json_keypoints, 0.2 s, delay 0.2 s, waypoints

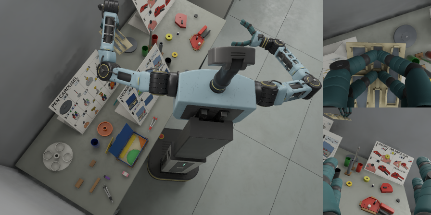R 523 -197 393, 35 93 -8, 87 -29 41, 112, tips 19 -66 131, 19 66 131, -19 66 131, -19 -66 131. L 475 524 357, 14 15 -98, 73 -68 0, 0, tips 18 5 129, 19 -5 130, -19 -7 130, -19 9 130. Base. Camera -405 287 1560, 35 -6 -93, 7 -99 9
{"right": {"points": [480.6, -308.6, 402.4, 465.6, -177.6, 365.6, 579.6, -215.6, 419.5], "thumb": [18.6, -65.8, 131.2], "index": [18.6, 65.7, 131.2], "middle": [-18.6, 65.7, 131.2], "ring": [-18.6, -65.7, 131.2]}, "left": {"points": [458.1, 505.6, 474.3, 482.5, 516.9, 357.0, 468.0, 530.6, 356.9], "thumb": [18.4, 4.7, 129.1], "index": [18.6, -4.8, 129.7], "middle": [-18.6, -6.5, 130.0], "ring": [-18.6, 9.0, 130.0]}, "base": [0.0, 0.0, 0.000]}

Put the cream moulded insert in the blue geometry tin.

{"right": {"points": [478.7, -308.9, 402.9, 463.8, -177.8, 366.3, 577.7, -216.0, 420.3]}, "left": {"points": [455.7, 504.6, 475.7, 480.3, 515.9, 358.4, 465.8, 529.6, 358.3], "thumb": [18.4, -15.0, 116.6], "index": [18.6, 25.8, 106.9], "middle": [-18.6, 25.5, 106.7], "ring": [-18.6, -23.6, 107.6]}, "base": [-39.4, -47.9, 0.263]}
